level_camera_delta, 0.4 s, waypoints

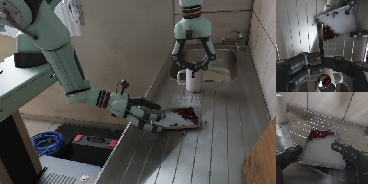R 20 442 655, 91 41 -1, 3 -10 -99, 86, tips 0 -60 176, 15 32 176, -15 65 178. L 162 313 723, 6 100 1, -96 5 27, 0, tips 0 11 159, 15 -11 161, -15 -8 160. Camera 469, -5 47 88, 99 11 0

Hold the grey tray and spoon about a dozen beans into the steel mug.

R500500500500500500485t500524499i500500500m500464497 L513502550488492505500t500497497i500501500m500504498
